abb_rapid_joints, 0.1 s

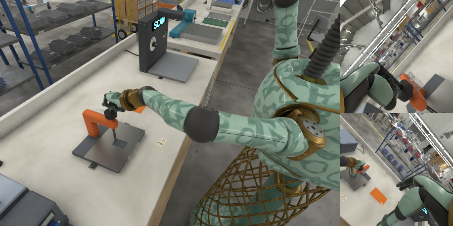R joints 157 9 85 46 112 110 -140, 340 -77 550, 0 0 -100, 100 0 0, 81, tips 13 -10 103, 18 89 104, 3 90 105. L joints 105 29 58 75 51 33 -105, 594 149 200, 34 -2 -94, -94 6 -34, 0, tips 17 -37 68, 14 -41 105, 5 -36 63. Torso joints 775. Camera 257 555 659, 22 -71 -67, -93 -36 8
T_ROB_R: MoveAbsJ [156.5,8.8,85.1,46.3,111.9,109.8,-139.9], vmax, fine, tool0;
T_ROB_R: g_MoveTo 80.6;
T_ROB_R: Set_thumb [12.6,-10.3,103.3];
T_ROB_R: Set_index [17.8,89.0,104.3];
T_ROB_R: Set_middle [3.4,89.6,105.3];
T_ROB_L: MoveAbsJ [105.0,29.3,57.6,75.1,50.7,33.4,-104.6], vmax, fine, tool0;
T_ROB_L: g_MoveTo 0.0;
T_ROB_L: Set_thumb [17.3,-37.2,67.6];
T_ROB_L: Set_index [14.3,-41.3,104.8];
T_ROB_L: Set_middle [4.9,-36.4,62.7];
Set_torso [775.5];

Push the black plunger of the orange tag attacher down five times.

T_ROB_R: MoveAbsJ [156.5,8.2,85.0,45.0,111.7,110.0,-140.7], vmax, fine, tool0;
T_ROB_L: MoveAbsJ [105.6,29.2,59.0,74.1,55.0,34.4,-109.4], vmax, fine, tool0;
T_ROB_L: Set_thumb [17.3,-37.5,67.6];
T_ROB_L: Set_index [14.0,-40.3,104.5];
T_ROB_L: Set_middle [4.9,-36.4,62.6];
Set_torso [774.2];
